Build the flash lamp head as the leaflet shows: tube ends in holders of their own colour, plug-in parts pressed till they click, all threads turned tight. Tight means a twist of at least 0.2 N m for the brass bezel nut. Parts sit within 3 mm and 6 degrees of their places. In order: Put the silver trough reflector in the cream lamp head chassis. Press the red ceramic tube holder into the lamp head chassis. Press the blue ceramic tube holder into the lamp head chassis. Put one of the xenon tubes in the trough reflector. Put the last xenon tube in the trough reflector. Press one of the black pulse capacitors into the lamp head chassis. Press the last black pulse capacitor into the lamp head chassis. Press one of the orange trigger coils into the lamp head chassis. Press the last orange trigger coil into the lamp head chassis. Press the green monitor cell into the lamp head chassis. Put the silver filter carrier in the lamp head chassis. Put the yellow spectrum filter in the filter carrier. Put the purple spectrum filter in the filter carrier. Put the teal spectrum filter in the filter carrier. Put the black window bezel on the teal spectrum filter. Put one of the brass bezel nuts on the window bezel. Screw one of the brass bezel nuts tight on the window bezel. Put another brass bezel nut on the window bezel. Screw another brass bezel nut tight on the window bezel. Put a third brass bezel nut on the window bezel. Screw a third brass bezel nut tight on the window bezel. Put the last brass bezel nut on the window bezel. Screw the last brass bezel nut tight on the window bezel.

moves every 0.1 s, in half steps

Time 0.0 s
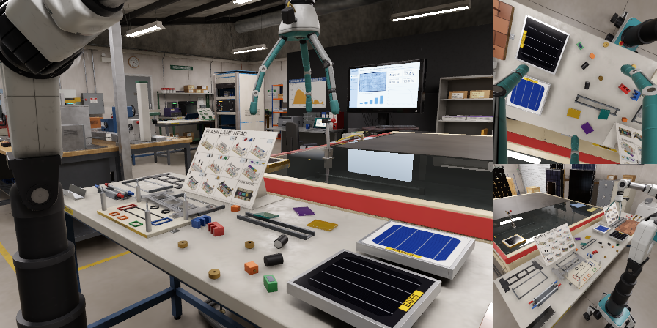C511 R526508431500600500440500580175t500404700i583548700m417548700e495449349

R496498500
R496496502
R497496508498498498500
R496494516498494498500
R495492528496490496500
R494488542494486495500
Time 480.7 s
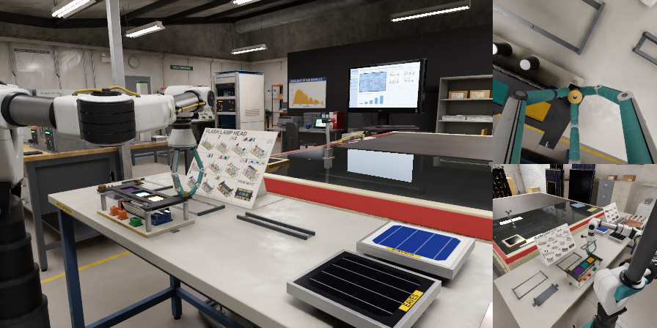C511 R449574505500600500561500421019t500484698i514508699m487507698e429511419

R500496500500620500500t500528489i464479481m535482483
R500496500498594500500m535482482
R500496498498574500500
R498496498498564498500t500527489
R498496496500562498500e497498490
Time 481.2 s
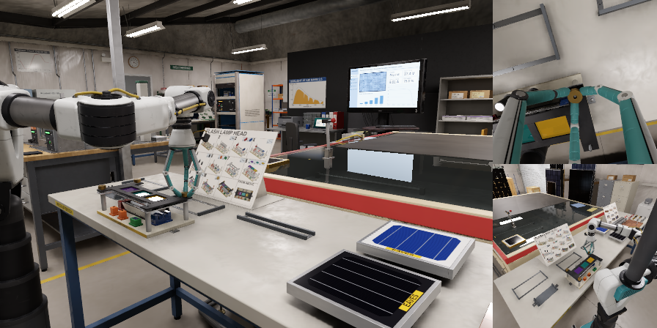C511 R449574505499600500498500400018t500484698i514508699m487507698e429512420

R498496496500562498500
R498496496500562500500
R498496496500560500500
R496496496500560500500
R497496494500560500500
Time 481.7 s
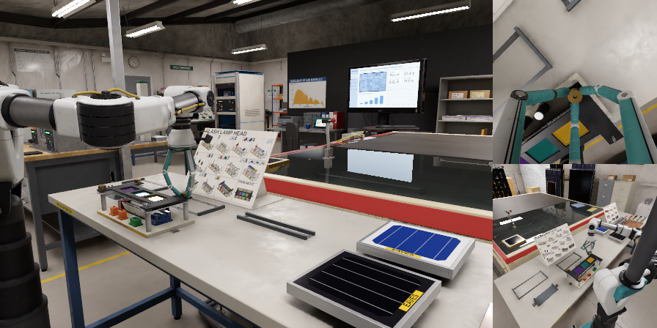C511 R449574506500600501458500409018t500484698i515507699m488507698e429512419

R495496493498560500500i462481480
R495496493498560500500
R494496495498562500500m532482483
R494496495498562500500
R494496495498562500500
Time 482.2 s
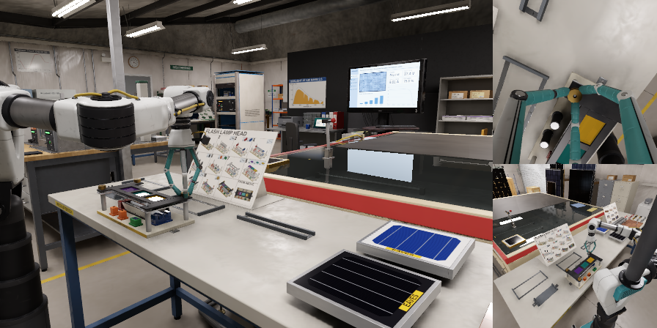C511 R449574506500600501424500434018t500484698i516505699m489507698e429512419

R492496495500560500500i460483480m532481483
R492496495500560500500
R492496495500560500500i459485480m530479483
R490496501500560502500t501529489i461488482m532477482
R492496503498560502500t501528489i462491482m531475482
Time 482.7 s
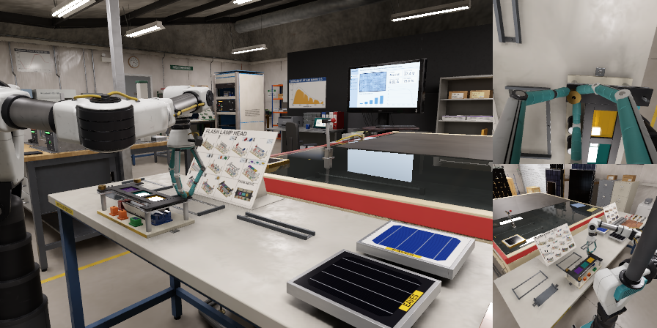C511 R449574505500600501406501467017t500484698i514501698m489510698e429513419

R492496503498560502500t501527489i462494483m529474482
R490496503498560500500t501526490i462496484m526472483
R490494503500560500500t501525491i462499484m524470484e500498500
R489494505500560500500t501525491i461500484m522468484e500496500
R491494505500560500500t501525491i461501484m522467484
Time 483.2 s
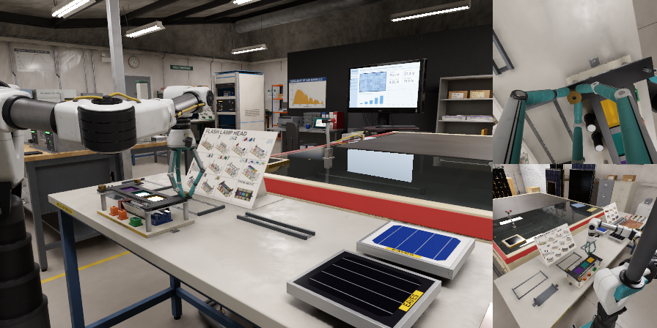C511 R449574505500600500401500512018t500484698i514499698m491512698e429513419

R491494505500560500500t501525491i460502484m521466484
R491494507500560502500t501525491i460503484m520465484
R491494507500560502500t501525491i459505484m519464484
R493494507500562500500t501525491i459506484m519463483
R493494509500558500500t501525491i459507484m518461483
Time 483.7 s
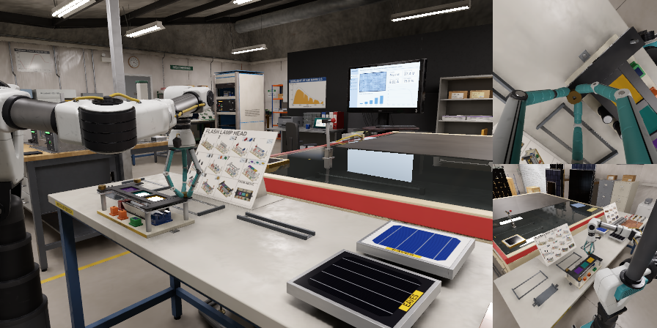C511 R449574505500600500412500547018t500484698i514499698m491512698e429514420

R493494509500544500500t501525491
R497494512t501525491i464510487
Rt501523491i467512488m518462484
Rt501522492i468512489m517463485
Rt501521493i469512490
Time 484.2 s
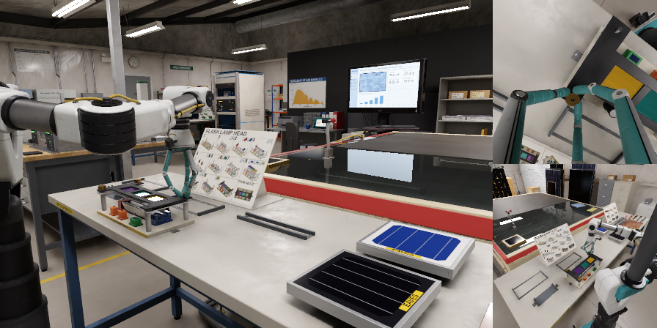C511 R448574505500600500425500566016t500484698i510496696m490513698e429514420

Rt501522492i470512490m516464486
Rt501511496i485504496m511484494
Rt500501500i500499500m501500500
Rt500500499i501495499m499501500
Rt500501499i501495499m497502500
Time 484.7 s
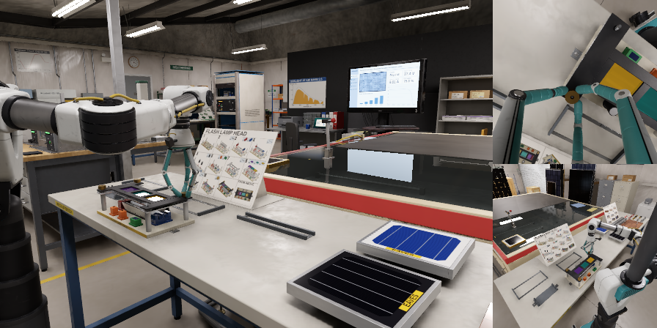C511 R448573506500600500425500567021t500479699i514500698m490513698e429514421

Rt500501499i500497498m496502500
Rt500501499i500498498m496502500
Rt500494500i508507500m491502501
Rt500492500i510512501m491500501
Rt500491501i509514502m492499501
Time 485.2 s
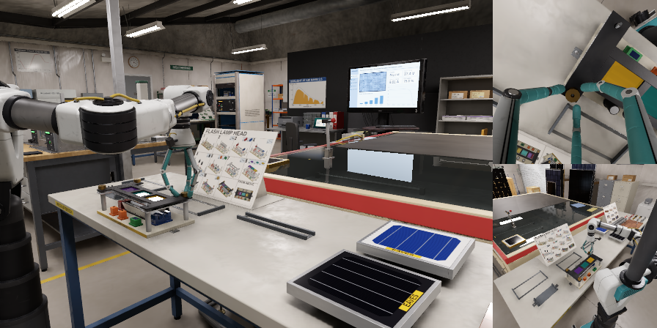C511 R448573506500600500425500566036t500474698i521506698m481515698e429514421

Rt500498501i503508502m496499501
R500498498t500502501i499503501
R502498496
R505498494m499500500
hold
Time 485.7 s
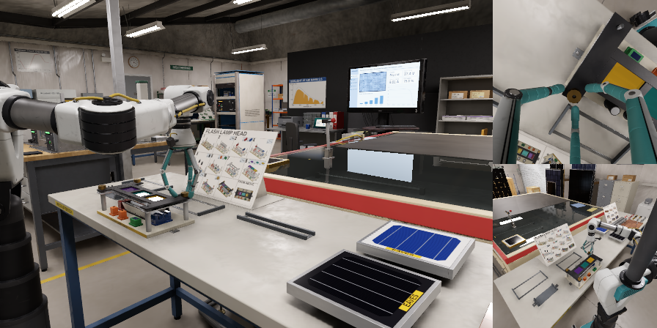C511 R449573506500600500425500566042t500473700i524514699m477514699e429514420

hold
hold
hold
R500482500498496498500
R504466496498488498500
R513458493495470493500
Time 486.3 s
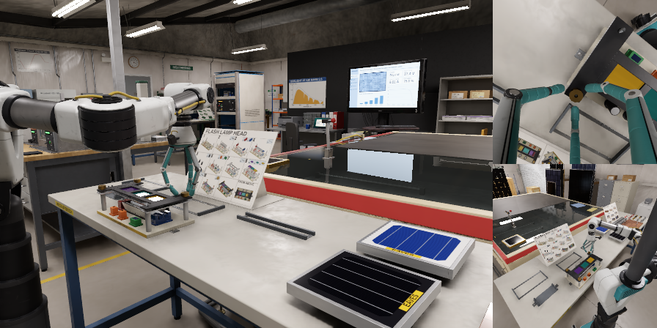C511 R450571505501600500423501563042t500473700i524514699m476514699e429513420

R521460486489454491500
R534472481483434488500
R543480476477420486500
R547488472473410487500
R549492471471406489500
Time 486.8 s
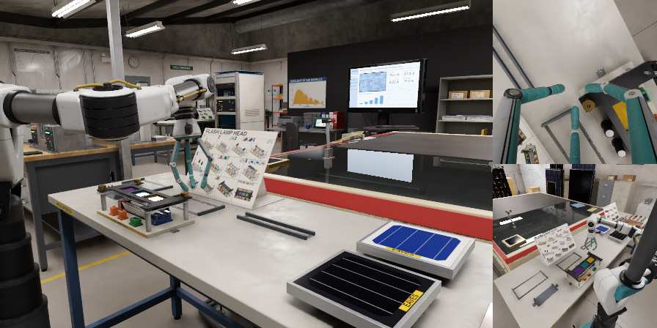C511 R459566500512599490403513519042t500473700i524514699m476514699e430508422

R549496471467406491500
R549498471465406492500
R549502471462406496500
R549502471460408498500
R549504471456410500500
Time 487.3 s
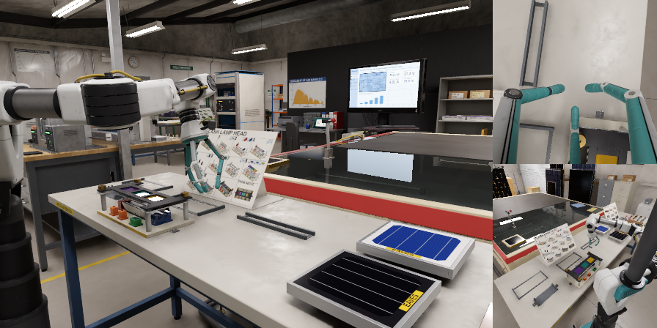C511 R470567493526594478413513453042t500473700i524514699m476514699e430503423

R551506471454410501500
R551506471449412505500
R551508469447414507500
R551508471445416509500
R551510471444418513500
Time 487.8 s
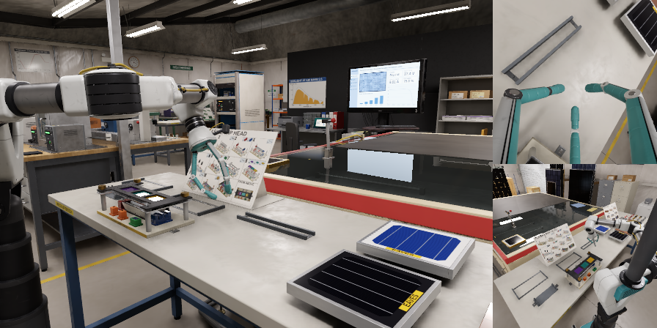C511 R482568486540585466455485412042t500473700i524514699m476514699e431498425

R551510471442420514500
R551510469438422516500e503478514
R551510469436424518500e503476514
R551512469434426520500
R551512469432430521500
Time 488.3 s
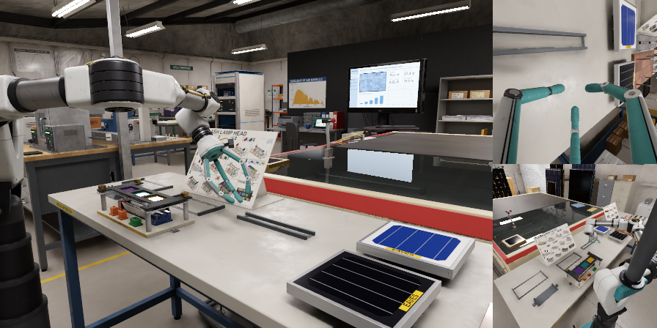C511 R494570479551573456507445417042t500473700i524514699m476514699e432494428

R551514469429432523500
R551514469429434525500
R551514469427438527500
R552516467425440529500
R553516467423444531500
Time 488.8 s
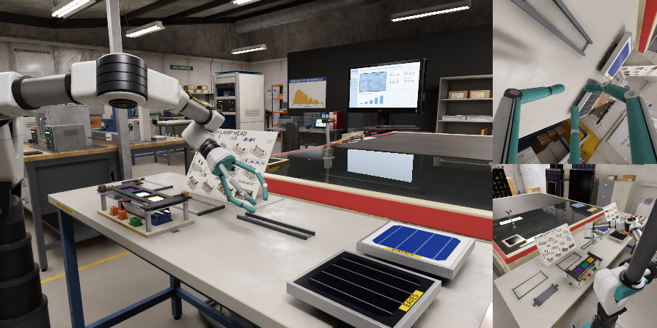C511 R504572473561560448544420459042t500473700i524514699m476514699e432492434

R553516467420446532500
R555518467418450532500
R555518467418454534500
R555522467418456534500
R554522465420462534500
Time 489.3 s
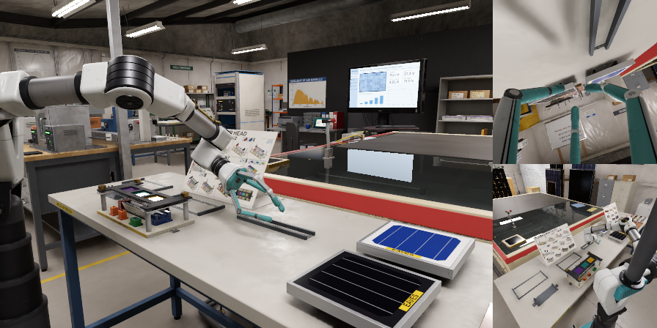C511 R517576466568543441565428523042t500473700i524514699m476514699e433492443

R550524467429468531500
R543524472443476525500
R532524477460484516500
R519516486
R509506493490496503500
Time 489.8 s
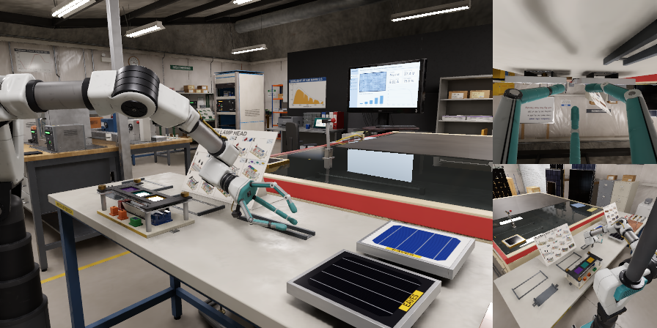C511 R526580460572531438568454557042t500473700i524514699m476514699e434497450

R500500498
hold
hold
hold
R487486505508502503500
R479474506516504506500t500497500i502501500m498501500
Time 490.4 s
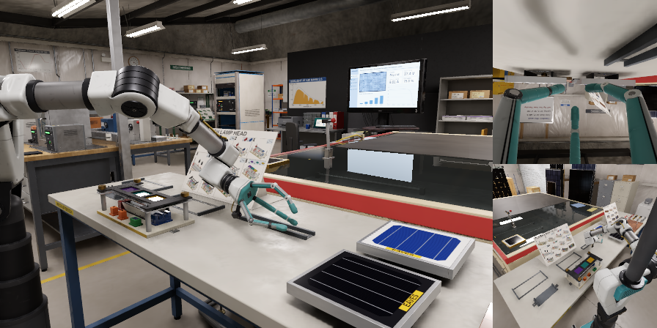C511 R526581460572531438568455558042t500473700i524514699m476514699e434497450

R470464501533508509500t500491500i507504500m493504500
R463462490551514515500t500486500i512507500m488506500
R458466482568520521500t500484500i515509500m485508500
R454466475578528526500t500483500i516509500m484509500
R454468473583534530500t500485500i514508500m486508500
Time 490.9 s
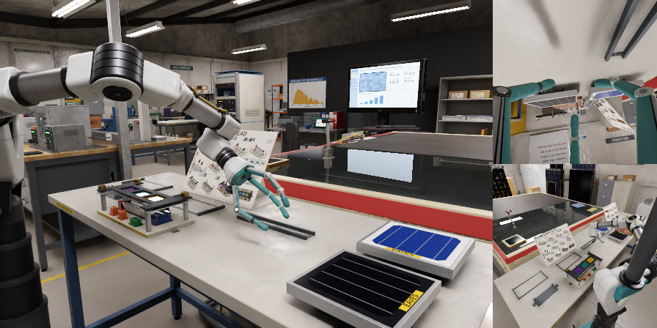C511 R517576458559563449580447528086t500450700i542524700m458524699e432487432

R455470471583540534500
R457474470581544536500
R459476468578548540500
R461478466574550544500
R461482464570554549500
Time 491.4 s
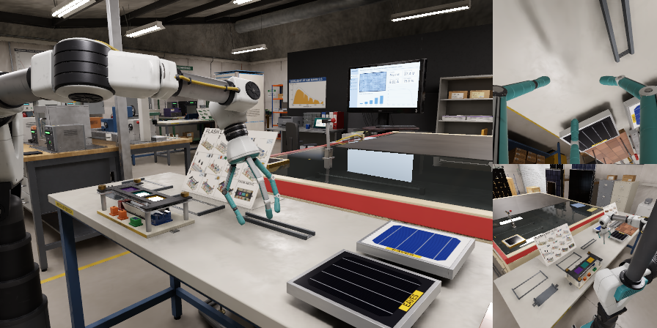C511 R507574453525594479592470476099t500444700i549528699m451528699e425488409

R461484464565554553500
R461488464559556556500
R463490466553554557500
R467492469545548555500
R472494477534538546500
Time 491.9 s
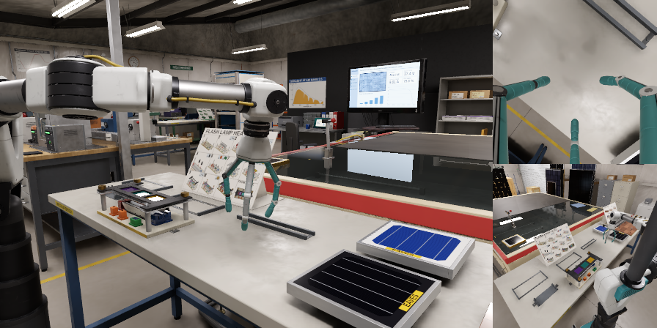C511 R498573448485598514578520441099t500444700i549528699m451528699e424496405

R477494484525528535500
R483496490514518521500
hold
hold
hold
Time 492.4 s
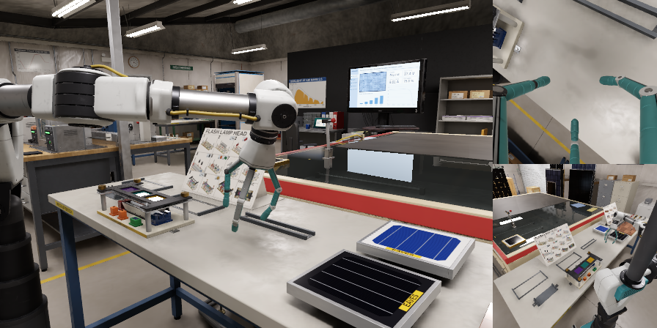C511 R495572447475594524568535436099t500444700i549528699m451528699e425500407

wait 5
R494496501
hold
hold
hold
hold
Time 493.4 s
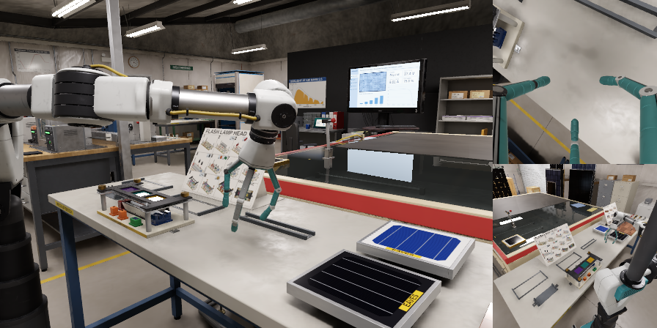C511 R495572447475594524569534436099t500444700i549528699m451528699e425500407

R496498502 B502496500
B506488499
B511478499
B515469500
B519461500
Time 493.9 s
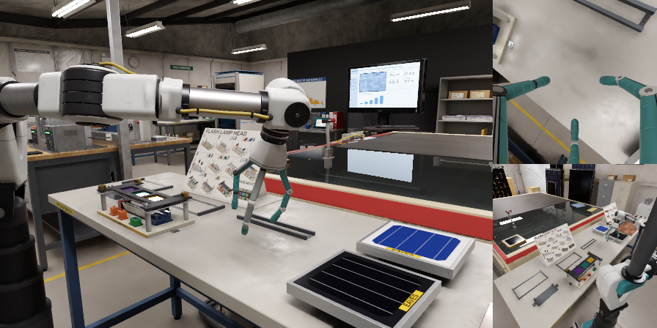C511 R502572440475594524568534436099t500444700i549528699m451528699e431501401

B523454499
B526449499
B529444499
B531441499
B532438499
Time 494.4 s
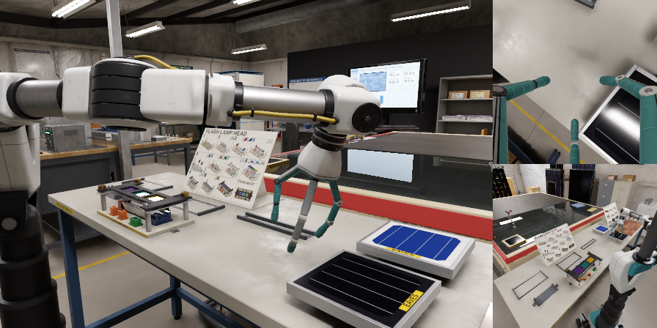C511 R526573416475594524568534435099t500444700i549528699m451528699e453501380

B532437499
B532437499
B531438498
B530441498
B528445499
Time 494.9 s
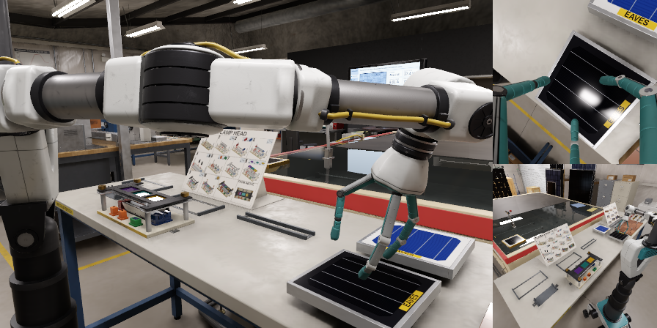C511 R552573390475594524568535435099t500444700i549528699m451528699e480500354

B525451499
B521457499
R493494505 B518465500
B514472500
B510481500
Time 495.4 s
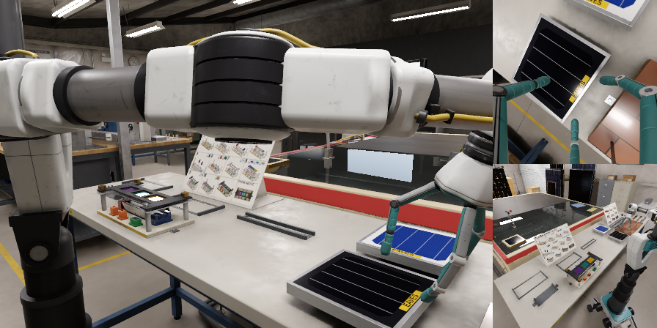C511 R568573375475594524568535435099t500444700i549528699m451528699e497500338

B505490500
hold
hold
hold
hold
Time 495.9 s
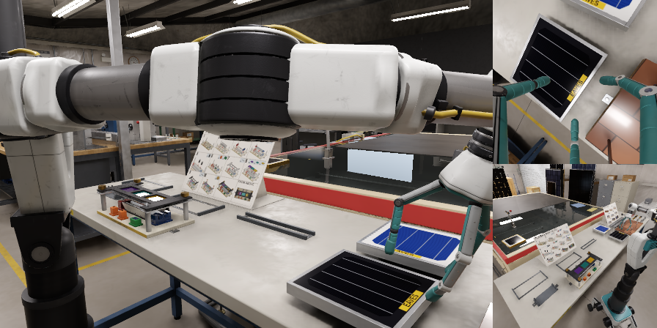C511 R569572375476594524568534435099t500444700i549528699m451528699e499500336

hold
hold
hold
hold
hold
R496498502
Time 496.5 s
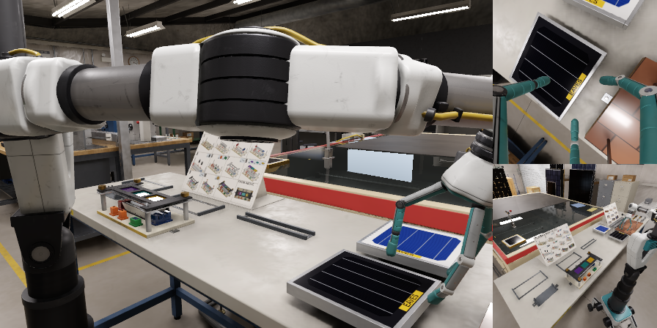C511 R569572375476594524568534435099t500444700i549528699m451528699e499500336

R494504503
R493514505
R491530511
R488544515
R486552517
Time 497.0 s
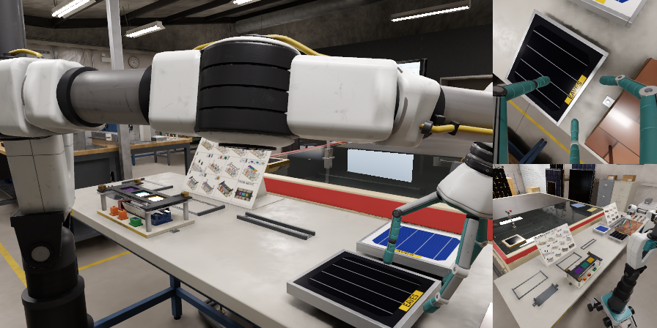C511 R568578376475594524568534435099t500444700i549528699m451528699e499502336

R484550515
R487540513
R485530513
R484518515
R483508514
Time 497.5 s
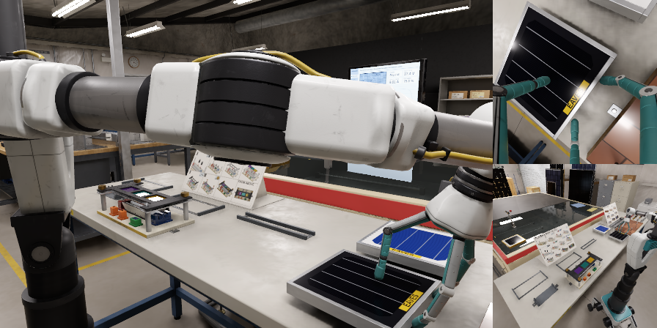C511 R566585378475594524568534435100t500444700i549528699m451528699e498506335

R483502514
R482498516
R482498516
R482496516
R482496516i499498500
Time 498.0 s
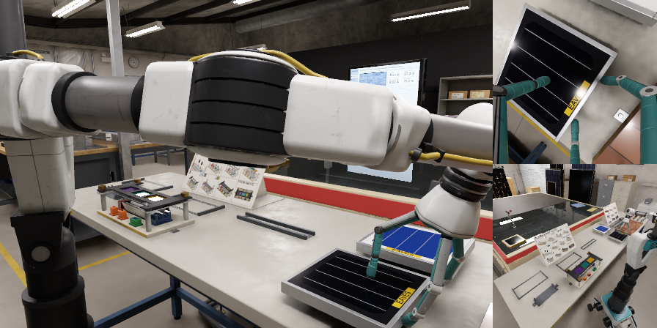C511 R563586381476594524568534435100t500444700i549529699m451528699e497506333

R483496514
R485496513
hold
hold
R494498503
Ri499498500
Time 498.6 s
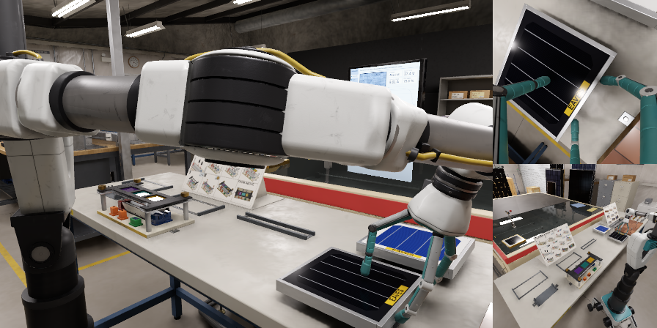C511 R562586383476594524568534435100t500444700i549529699m451529699e496506331

hold
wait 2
R493496505
R489496509
R484496515m500499501
R480496518
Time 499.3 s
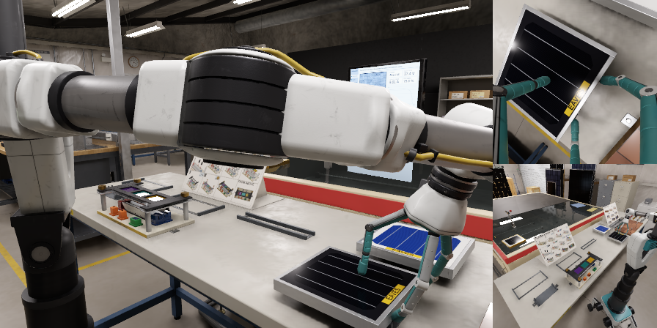C511 R561586384476594524568534435100t500444700i549528699m451529699e496506331

R478496522
R476496522
R478498520
R480498518i500498501m500498500
R483498514
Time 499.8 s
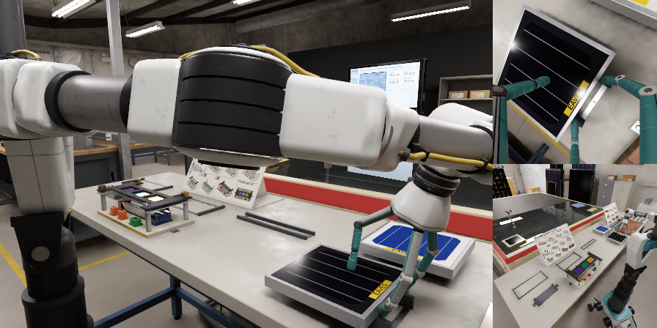C511 R557586388476594524568534435100t500444700i549527700m451528700e495505329

R483496514m500499499
R485492513m501499499
R484488515i500500499
R484482515
R482478516i500501499m500501500
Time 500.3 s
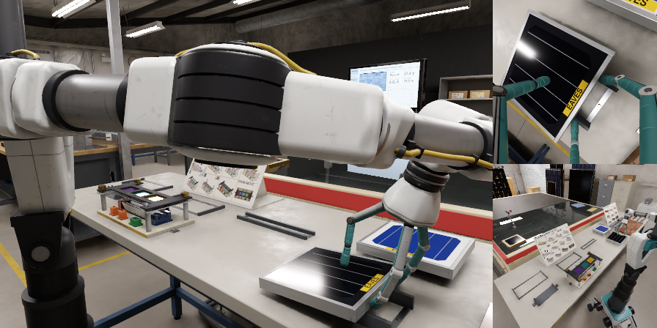C511 R554584390476594524568534435099t500444700i549527699m451528699e494505328

R483478514i500501500
R480478516
R483484514m500499500
R483488514
R485494513
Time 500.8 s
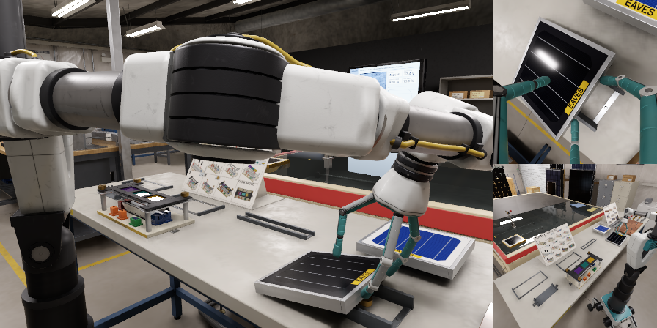C511 R551581393476594524568534435100t500444700i549528699m451528699e494504327

R485498513
R485500513
R484502515
R482504516
R478506520e504498502
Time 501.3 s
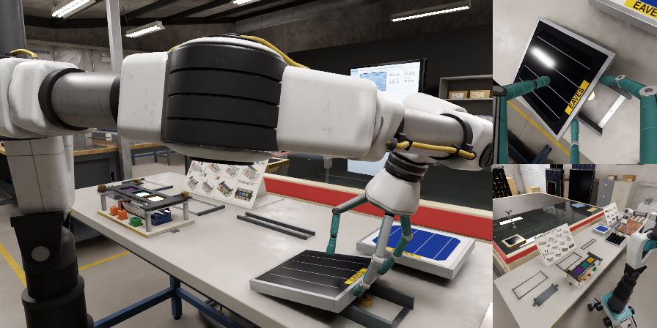C511 R548582395476594524568534435100t500444700i549528699m451528699e493504326

R476506524
R474506524
R473506526
R471506525
R473506526
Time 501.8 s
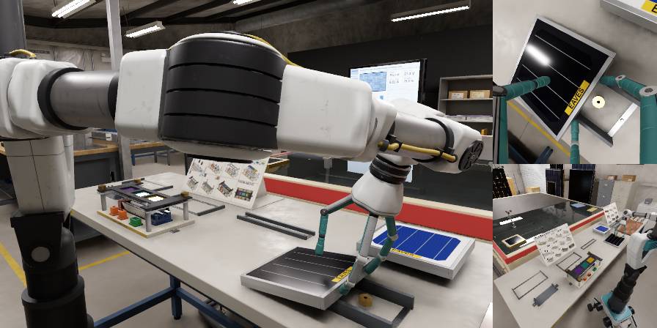C511 R544584400476594524568534435100t500444700i549529699m451528699e493503326

R476504524
R478502520m500500501
R480502518
R483500514
R487500511m500499500
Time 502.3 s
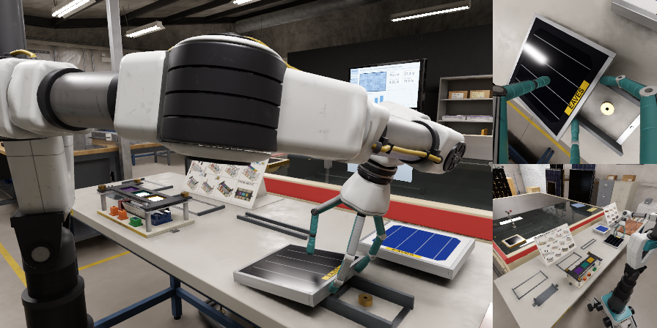C511 R540585403476594524568534435100t500444700i549529699m451529700e493504325

hold
hold
R496498504
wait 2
Ri501499500
hold
Rm500499499
R498498502
Ri500499500
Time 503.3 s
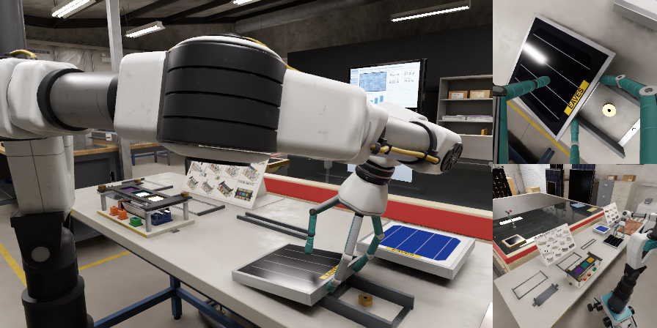C511 R540585404476594524568534435100t500444700i549528699m451528699e493504325

hold
R498496502m500500501
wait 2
R500490498
R504482496i500501500
R509472491498500500500
R511466489498502500500t500502500i497499500m502499500
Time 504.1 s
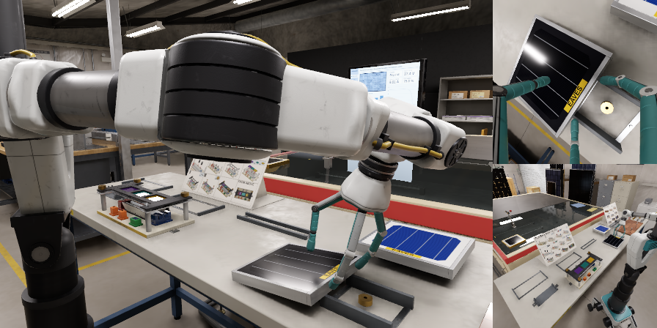C511 R541582403476594524568534435100t500444700i549528699m451528700e493503325

R511468487494508499500t500508500i493496500m507496500
R511476487492514499500t500512500i490494500m510495500
R511484489488520497500t500512500i490494500m510494500
R511492489484524496500t500512500i490494500m510494500
R511494491484528496500t500512500i490494500m511494500
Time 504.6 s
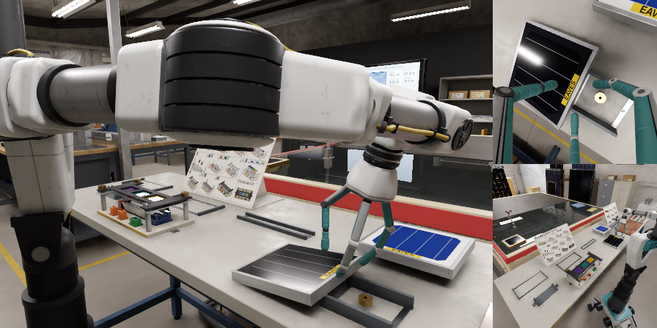C511 R544579400479596520560529425068t500461700i535520699m464520700e493501326

R509496491482530496500t500512500i490494500m511494500
R509498491484530494500t500512500i490494500m511494500
R509498491484530494500t500506500i490494500m510494500
R509498491484530494500t500506500i496497500m505497500
R509496491484532494500i496498500m504498500
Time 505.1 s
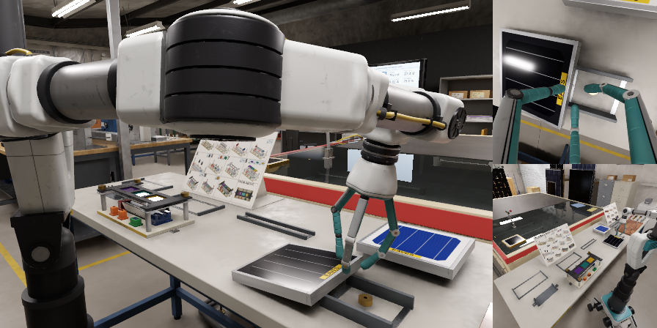C511 R547579398486598513544518412038t500475700i522513699m478513700e493499326

R509498491485532492500t500507498i494497498m507496497
R509496491487530493500t500501500i498499500m501499500
R511498491487530491500e498486500
R511498491487530491500
R511498491487532491500m499501500
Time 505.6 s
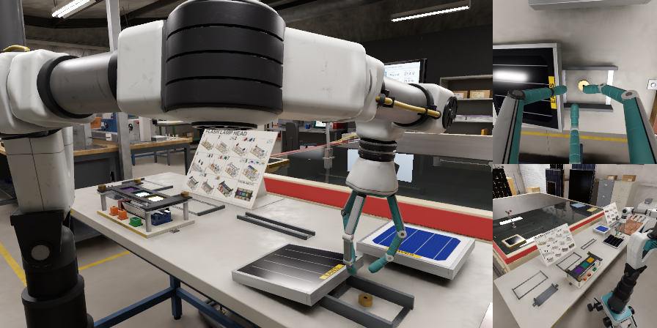C511 R550579395493600506524508403033t500477700i520511699m480511700e493496326

R509498491489532491500
R509498493489528493500
R507498493491524493500
R505496494493518493500
R502496496494514495500
